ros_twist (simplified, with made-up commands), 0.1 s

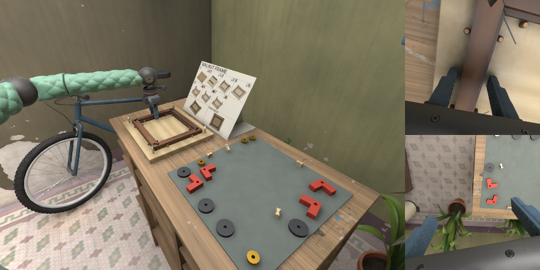R 678 -417 483, 0 0 -100, 0 100 0, 110. L 841 485 40, 0 0 -100, -28 -96 0, 45. Base. Camera 284 -330 519, 64 55 -54, 64 -77 -3

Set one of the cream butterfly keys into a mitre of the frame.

right_twist: {linear: {x: 0.000, y: 0.000, z: 0.000}, angular: {x: 0.00, y: 0.00, z: 0.00}}
right_gripper: {position: 0.110}
left_twist: {linear: {x: -0.002, y: 0.007, z: 0.051}, angular: {x: 0.00, y: 0.00, z: 0.00}}
left_gripper: {position: 0.046}
cmd_vel: {linear: {x: 0.000, y: 0.000}, angular: {z: 0.00}}
